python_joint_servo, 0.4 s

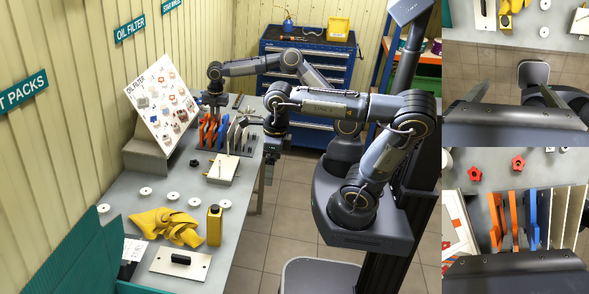R joints 14 49 20 54 -36 80 -79, 616 -301 121, 0 0 -100, -100 7 0, 10. L joints -22 -5 -14 100 -21 88 5, 341 280 291, 0 0 -100, -6 -100 0, 110. Torso joints 511. Base. Camera 337 1165 918, 14 -83 -54, -98 -18 2
right.servo_j([0.245, 0.860, 0.356, 0.949, -0.632, 1.400, -1.383])
right.gripper.move(0.010)
left.servo_j([-0.381, -0.095, -0.249, 1.742, -0.367, 1.541, 0.089])
left.gripper.move(0.110)
torso.move(0.511)
base.move(0.000, 0.000, 0.000)

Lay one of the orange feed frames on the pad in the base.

right.servo_j([0.212, 0.774, 0.368, 0.921, -0.613, 1.472, -1.393])
right.gripper.move(0.000)
left.servo_j([-0.381, -0.097, -0.249, 1.743, -0.368, 1.542, 0.090])
